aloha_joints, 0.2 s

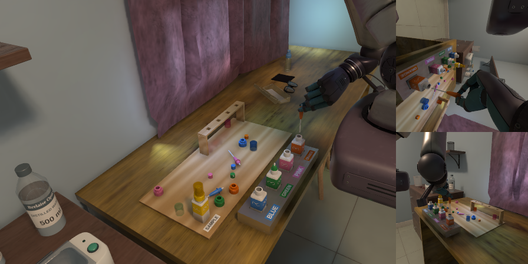R joints 40 51 -35 123 -114 -91 -68, 299 -163 199, 80 15 -58, -19 98 0, 0, tips 16 36 125, 16 58 126, 7 44 67, -10 41 60, -21 40 54. Torso joints 762. Base. Camera 61 619 635, 53 -65 -54, -81 -58 -9
[0.690, 0.885, -0.618, 2.151, -1.996, -1.595, -1.182, 0.00, 0.016, 0.036, 0.125, 0.016, 0.058, 0.126, 0.007, 0.044, 0.067, -0.010, 0.041, 0.060, -0.021, 0.040, 0.054, 0.762, 0.000, 0.000, 0.000]

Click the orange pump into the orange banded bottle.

[0.694, 0.898, -0.611, 2.148, -1.991, -1.594, -1.189, 0.00, 0.017, 0.042, 0.123, 0.017, 0.051, 0.123, 0.007, 0.044, 0.067, -0.010, 0.041, 0.060, -0.021, 0.040, 0.054, 0.762, 0.000, 0.000, 0.000]
